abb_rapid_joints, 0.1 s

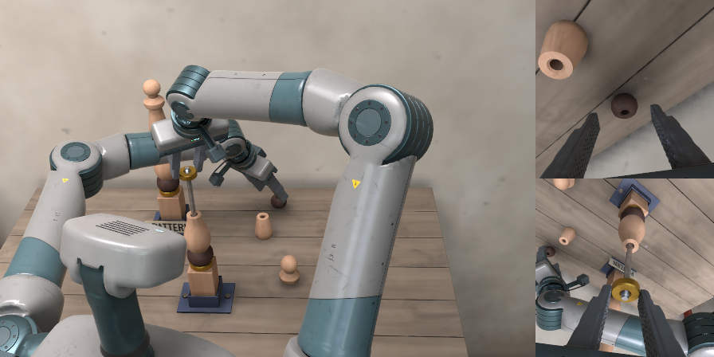R joints 149 11 -107 103 125 -55 41, 525 138 356, 36 34 -87, -69 72 -1, 36. L joints 102 21 -105 73 -93 56 -148, 864 96 62, 46 -20 -87, 39 92 0, 68. Torso joints 466. Base. Camera -402 -395 1075, 76 30 -58, 33 -94 -5
T_ROB_R: MoveAbsJ [148.8,11.4,-107.0,102.9,125.1,-54.6,41.3], vmax, fine, tool0;
T_ROB_R: g_MoveTo 36.1;
T_ROB_L: MoveAbsJ [102.0,21.0,-105.5,72.5,-92.9,56.2,-148.3], vmax, fine, tool0;
T_ROB_L: g_MoveTo 68.2;
Set_torso [465.8];
Set_base [0.0,0.0,0.0];

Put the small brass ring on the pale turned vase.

T_ROB_R: MoveAbsJ [147.7,10.4,-110.7,108.8,120.0,-47.7,46.6], vmax, fine, tool0;
T_ROB_R: g_MoveTo 26.4;
T_ROB_L: MoveAbsJ [102.0,21.0,-105.5,72.5,-93.0,56.2,-148.3], vmax, fine, tool0;
Set_base [-0.2,-0.3,0.0];
